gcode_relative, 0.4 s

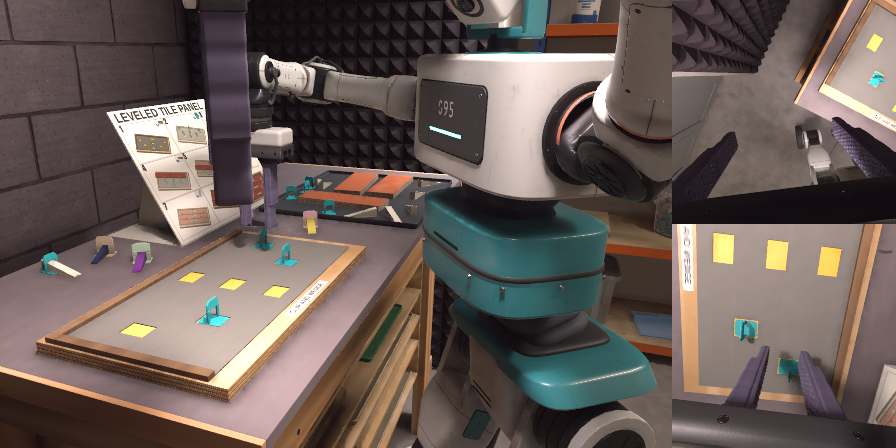R 389 -248 987, 0 0 -100, 80 -61 0, 40. L 458 267 1192, 0 0 -100, 0 -100 0, 128. Base. Camera 475 686 1277, -23 -92 -31, -97 24 -1

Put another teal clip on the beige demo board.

T1 G91 G1 X-38.5 Y-100.2 Z-0.2 A-0.1 B-0.2 C-0.8 S40.0
